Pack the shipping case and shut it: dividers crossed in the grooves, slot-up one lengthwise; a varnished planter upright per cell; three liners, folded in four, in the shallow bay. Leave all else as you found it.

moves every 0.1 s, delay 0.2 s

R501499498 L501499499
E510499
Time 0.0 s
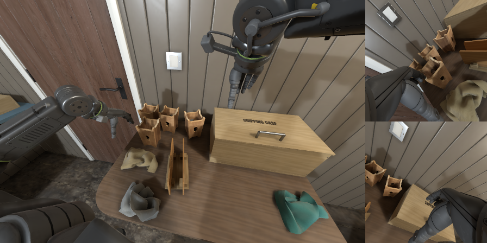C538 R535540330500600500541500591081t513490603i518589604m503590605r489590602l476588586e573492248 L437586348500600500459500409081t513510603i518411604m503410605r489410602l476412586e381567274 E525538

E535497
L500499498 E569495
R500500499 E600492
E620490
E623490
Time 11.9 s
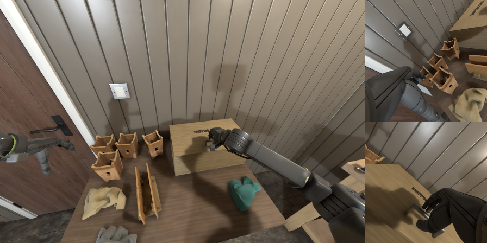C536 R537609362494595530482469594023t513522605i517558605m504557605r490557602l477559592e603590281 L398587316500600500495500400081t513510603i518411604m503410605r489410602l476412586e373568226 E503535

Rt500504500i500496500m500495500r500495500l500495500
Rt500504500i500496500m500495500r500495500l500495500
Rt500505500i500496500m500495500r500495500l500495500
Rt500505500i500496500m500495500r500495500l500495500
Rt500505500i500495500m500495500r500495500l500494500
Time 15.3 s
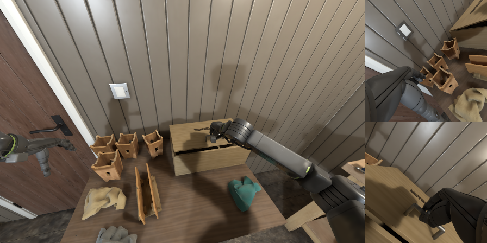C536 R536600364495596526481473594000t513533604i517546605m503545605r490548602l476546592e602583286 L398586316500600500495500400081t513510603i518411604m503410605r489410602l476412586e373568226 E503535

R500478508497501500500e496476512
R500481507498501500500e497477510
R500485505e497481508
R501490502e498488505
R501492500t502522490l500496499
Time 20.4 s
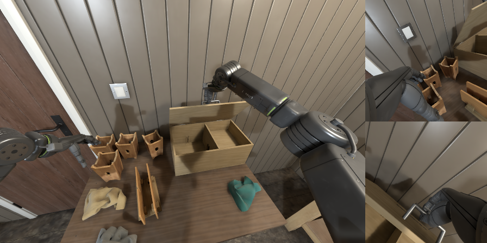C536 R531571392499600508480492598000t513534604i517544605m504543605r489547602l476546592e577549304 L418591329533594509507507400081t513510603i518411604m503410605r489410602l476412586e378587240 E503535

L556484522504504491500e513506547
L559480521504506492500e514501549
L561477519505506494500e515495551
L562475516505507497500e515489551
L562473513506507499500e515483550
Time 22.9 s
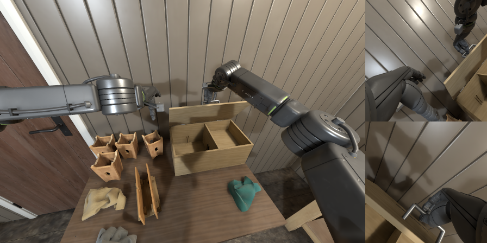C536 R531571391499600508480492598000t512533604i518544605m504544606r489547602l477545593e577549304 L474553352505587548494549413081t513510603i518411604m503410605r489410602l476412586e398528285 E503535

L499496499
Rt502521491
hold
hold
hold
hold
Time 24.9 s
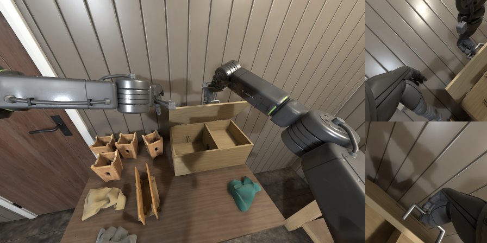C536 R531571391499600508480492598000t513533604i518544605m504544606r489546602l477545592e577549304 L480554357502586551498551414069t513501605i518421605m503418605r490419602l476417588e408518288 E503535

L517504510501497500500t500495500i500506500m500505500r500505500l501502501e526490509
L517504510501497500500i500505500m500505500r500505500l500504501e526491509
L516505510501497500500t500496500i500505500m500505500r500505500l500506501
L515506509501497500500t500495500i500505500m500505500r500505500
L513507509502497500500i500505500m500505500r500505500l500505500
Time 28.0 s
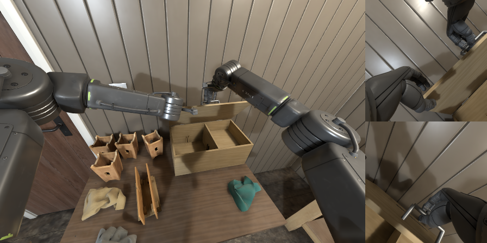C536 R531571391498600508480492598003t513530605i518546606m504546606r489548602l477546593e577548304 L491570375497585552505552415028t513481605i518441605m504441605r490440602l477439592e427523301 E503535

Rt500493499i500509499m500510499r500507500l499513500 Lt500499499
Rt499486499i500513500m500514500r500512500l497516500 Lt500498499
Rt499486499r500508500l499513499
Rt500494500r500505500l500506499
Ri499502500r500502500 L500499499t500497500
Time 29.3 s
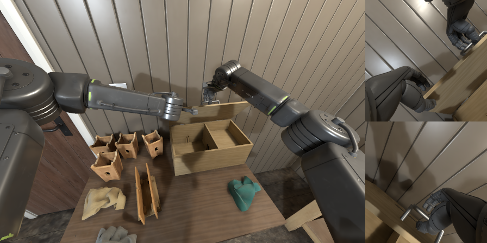C536 R531571392498600508481492598031t513518604i517561605m504561605r489561602l477563592e576548304 L492570376497585552505552415026t512480604i518441605m504441605r490440602l477439592e428523302 E503535

R499500498
hold
R499500499
hold
Lt500498500
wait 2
R500495497 L499499499499501500500
R500490497 L499500500
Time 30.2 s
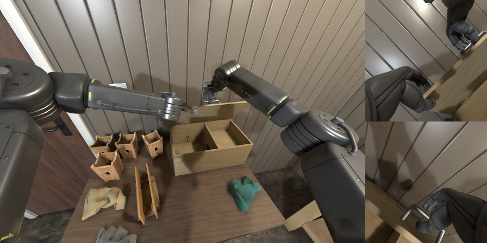C536 R531571392498600508481492598031t513518604i517561605m504561605r489561602l477563592e576548304 L492570376497585552505552415027t512480604i518441605m504441605r490440602l477439592e428523302 E503535

R500483497
R500477496e495485499
R500474495e495482499
R501473494e497479497
R504474490e503478494
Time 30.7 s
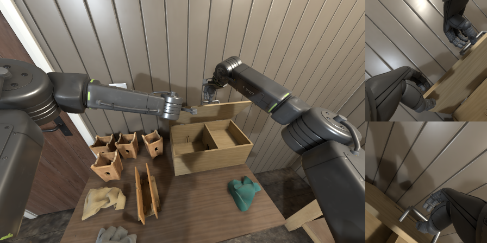C536 R531564391498600508481492598031t513518604i517561605m504561605r489561602l477563592e576544304 L491570376497586551504552414027t513480605i518441605m504441605r490440602l477439592e427523302 E503535

R508476485e511479491 Lt500498499
R514480477e523482486
R519483469e532483481
R523486462e539484476 L500498501t500499500
R526489457e542485471 L499496503499500499500
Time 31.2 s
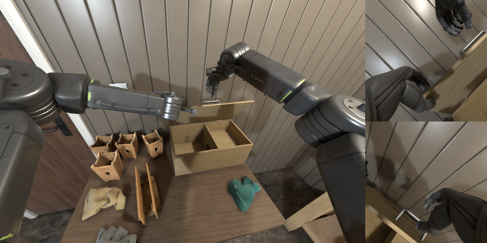C536 R534556386498600509481491598031t513518604i517561605m504561605r489561602l477563592e583536299 L491570376497586551504552414027t513480604i518441605m504441605r490440602l477439592e427523302 E503535

R528494454499498500500e543488468 L498494507
R529501453497495500500e542496468 L497492511498500500500
R528508454496493499500 L497491515497500500500t500497500
R527513456495491499500 L496490518497500500500
R525515460495491499500 L495490521497500500500t500496500
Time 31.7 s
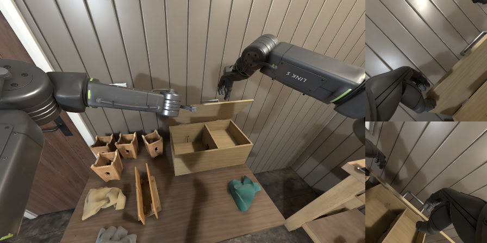C536 R545553369498600508478492597031t513518604i517561605m504561605r489561602l477563592e601532286 L491568379498587550504550414028t513482604i518441605m504441605r490440602l477439592e427523302 E503535

R522514464495492499500 L495490522497500500500
R518512470496493499500 L495490523497500500500
R514510475497495499500 L495491523497500499500e511502504
R510508481498496499500 L494492524497500499500
R507505486498497499500 L494493524497500499500
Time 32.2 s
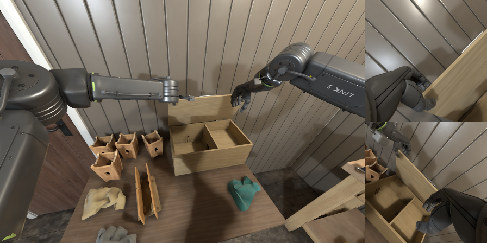C536 R555559354499600502467497595031t513518604i517561605m504561605r489561602l477563592e612537276 L489565388497589545504545411026t513480605i518441605m504441605r490440602l477439592e430524303 E503535

R503503492 L494494524497500500500
R501501496 L494496524497500500500t500499499
L494497524497500500500
L495497522497500500500
L495498519497500500500t500501500
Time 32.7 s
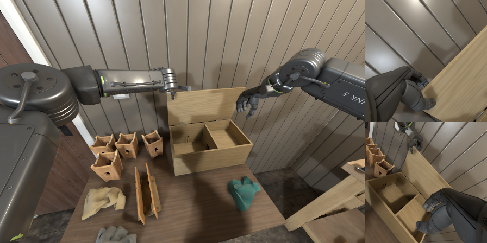C536 R557561350500600500464500593031t513518604i517561605m504561605r489561602l477563592e614538274 L487563398498591540504541409025t513479604i518441605m504441605r490440602l477439592e435526306 E503535

L496498516
L496499512499500499500
L497499508499500499500
hold
L498499501
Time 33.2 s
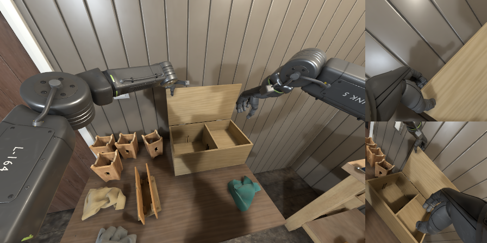C536 R557561349500600500464500593031t513518604i517561605m504561605r489561602l477563592e614538274 L486562406498593537505537407027t513480604i518441605m504441605r490440602l477439592e440530308 E503535

hold
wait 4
R498499499 L497500499
hold
L497500499
hold
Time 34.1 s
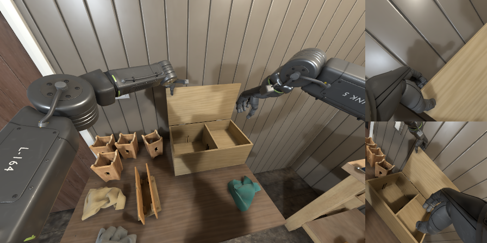C536 R557561350500600500464500593031t513518604i517561605m504561605r489561602l477563592e614538274 L485562407499593536505536407027t513480604i518441605m504441605r490440602l477439592e440531308 E503535

hold
L498499500
L498499502500499501500
L498499504
L498500505
L498500506499500500500
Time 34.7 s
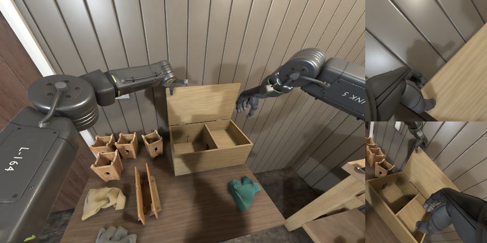C536 R557561350500600500464500593031t513518604i517561605m504561605r489561602l477563592e614538274 L485562407498593536505536407027t513480604i518441605m504441605r490440602l477439592e441531308 E503535

L497500507
L498500506
L498500505
hold
hold
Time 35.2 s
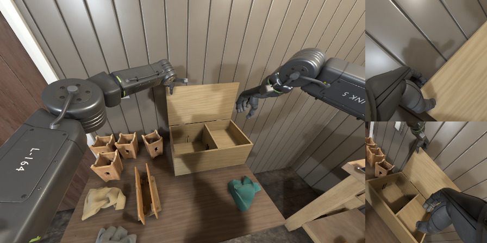C536 R557561350500600500464500593031t513518604i517561605m504561605r489561602l477563592e614538274 L484562411498594535505535407027t513480604i518441605m504441605r490440602l477439592e445533309 E503535

hold
hold
L498494498
L499489498499500500500
L499483498
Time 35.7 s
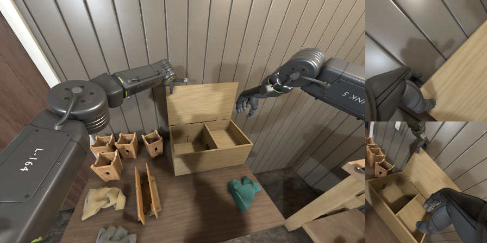C536 R557561349500600500464500593031t513518604i517561605m504561605r489561602l477563592e614538274 L484562411498594535505535407027t513480604i518441605m504441605r490440602l477439592e445534309 E503535

L499480497
L499478496
L498478494e505490497
L497480489500501500500
L495483481499502499500
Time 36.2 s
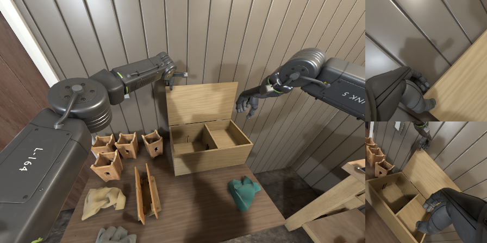C536 R557561349500600500464500593031t513518604i517561605m504561605r489561602l477563592e614538274 L484556411498594534505534406027t513480604i518441605m504441605r490440602l477439592e447531308 E503535

L493487471497504499500
L491490462495506499500
L488494454494508500500
L485498449494509500500e451485481
L482505446493512501500e448490479
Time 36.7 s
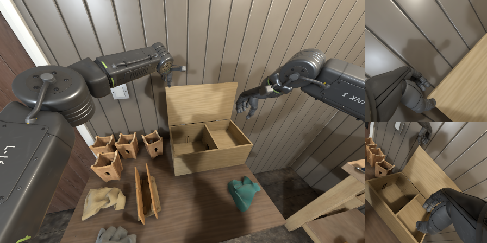C536 R557561349500600500464500593031t513518604i517561605m504561605r489561602l477563592e614538274 L482550401500595532501532405027t513480604i518441605m504441605r490440602l477439592e434524304 E503535

L480512446493515501500e447497478
L478518448492517502500
L477522450493518502500
L476524451493518502500
L476525451493518502500
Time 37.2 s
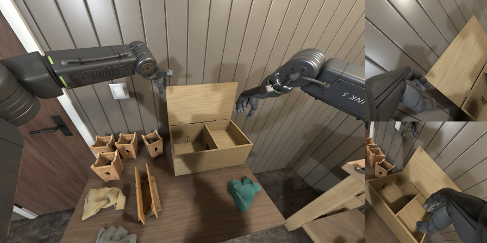C536 R557561350500600500464500593031t513518604i517561605m504561605r489561602l477563592e614538274 L475555378503597522480522405027t513480604i518441605m504441605r490440602l477439592e412523295 E503535

L477526451493518502500e458518476
L477526451493518502500e462518475
L478528452493518502500e465520475
L479530454493519502500e468521475
L481532456494519502500e471525477
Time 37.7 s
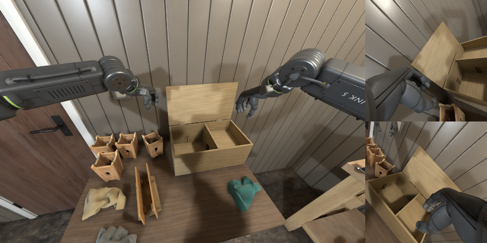C536 R557561350500600500464500593031t513518604i517561605m504561605r489561602l477563592e614538274 L466564361505599514458514410027t513480604i518441605m504441605r490440602l477439592e395530284 E503535

L482533457495520502500e474525477
L484535459496520502500
L485537460497520502500
L486538462497520502500
L487540463497520502500
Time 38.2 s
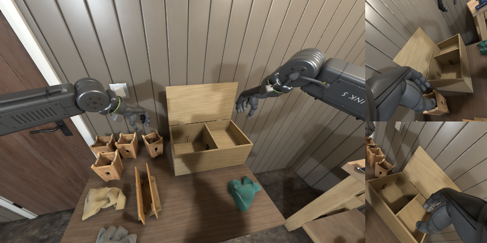C536 R557561350500600500464500593031t513518604i517561605m504561605r489561602l477563592e614538274 L459578343504600506435507424027t513480604i518441605m504441605r490440602l477439592e383540274 E503535

L488540464497520502500
L488539465498520502500
L489536467498518502500
L490532470498516502500
L492526475498513502500
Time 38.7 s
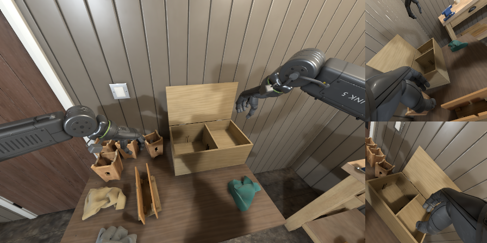C536 R557561350500600500464500593031t513518604i517561605m504561605r489561602l477563592e614538274 L454594328503600502416503446027t513480604i518441605m504441605r490440602l477439592e377550265 E503535

L494521480499511502500
L496515486499508501500
L497510490499505501500
L499505494499503500500
hold
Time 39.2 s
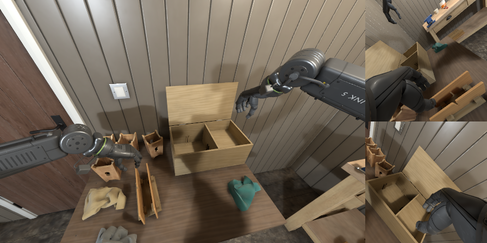C536 R557561350500600500464500593031t513518604i517561605m504561605r489561602l477563592e614538274 L451604320500600500408500461027t513480604i518441605m504441605r490440602l477439592e375554261 E503535

hold
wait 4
L501499500
hold
hold
hold
